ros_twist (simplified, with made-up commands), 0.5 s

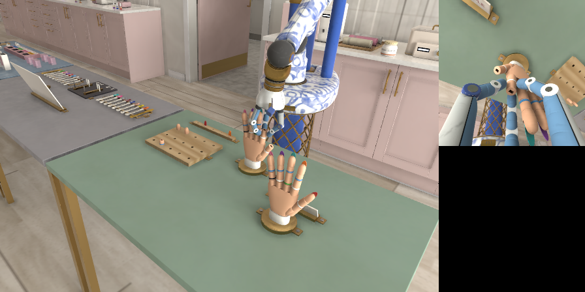R 552 17 160, -6 -11 -99, -29 -95 12, 22, tips 0 -19 146, 16 9 146, -17 10 146. Base. Camera 1477 210 622, -82 -31 -49, -36 93 2

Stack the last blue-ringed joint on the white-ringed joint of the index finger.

twist: {linear: {x: 0.006, y: 0.008, z: 0.080}, angular: {x: 0.00, y: 0.00, z: 0.00}}
gripper: {position: 0.025}
thumb: {thumb_x: 0.000, thumb_y: 0.000, thumb_z: 0.000}
index: {index_x: 0.000, index_y: 0.000, index_z: 0.000}
middle: {middle_x: -0.003, middle_y: 0.002, middle_z: 0.000}
cmd_vel: {linear: {x: 0.000, y: 0.000}, angular: {z: 0.000}}
